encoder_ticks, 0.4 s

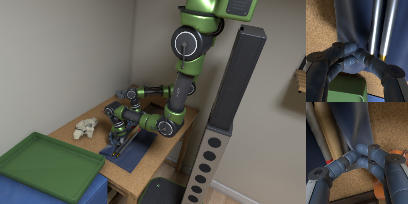R joints -27 2 81 15 -105 35, 409 -47 70, 23 -3 -97, 96 -13 24, 0, tips 0 -7 146, 12 7 147, -12 6 147. L joints -10 -3 86 1 -109 3, 411 161 67, 23 -3 -97, -96 13 -23, 0, tips 0 6 146, 12 -9 147, -12 -8 146. Torso joints 816. Base. Camera -36 956 939, 25 -81 -52, -92 -37 13
1745,2067,2972,2217,858,2450,0,0,-7,146,12,7,147,-12,6,147,1931,2010,3030,2061,805,2078,0,0,6,146,12,-9,147,-12,-8,146,816,0,0,2048

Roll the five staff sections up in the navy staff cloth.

1707,2011,3041,2213,878,2487,0,0,19,131,12,-13,137,-12,-13,137,1927,1941,3105,2061,832,2082,0,0,-18,132,12,11,137,-12,8,138,816,0,0,2048
